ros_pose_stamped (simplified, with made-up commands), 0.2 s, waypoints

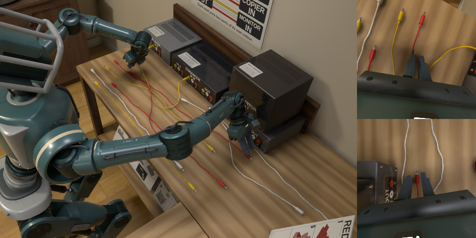R 619 -435 53, 10 -48 -87, -98 -19 0, 23. L 529 248 57, -6 49 -87, 99 15 1, 9. Base. Camera -39 -844 993, 42 53 -73, 80 -60 2
right_pose: {position: {x: 0.6185, y: -0.4345, z: 0.0534}, orientation: {x: 0.747, y: -0.614, z: 0.199, w: 0.160}}
right_gripper: {position: 0.0227}
left_pose: {position: {x: 0.5287, y: 0.2483, z: 0.0572}, orientation: {x: -0.628, y: -0.736, z: -0.170, w: 0.189}}
left_gripper: {position: 0.0092}
base: {forward: 0.0000, left: 0.0000, turn_left: 0.000}

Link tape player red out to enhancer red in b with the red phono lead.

right_pose: {position: {x: 0.6212, y: -0.4297, z: 0.0394}, orientation: {x: 0.736, y: -0.627, z: 0.196, w: 0.164}}
left_pose: {position: {x: 0.5305, y: 0.2743, z: 0.0512}, orientation: {x: -0.618, y: -0.744, z: -0.168, w: 0.191}}
left_gripper: {position: 0.0002}
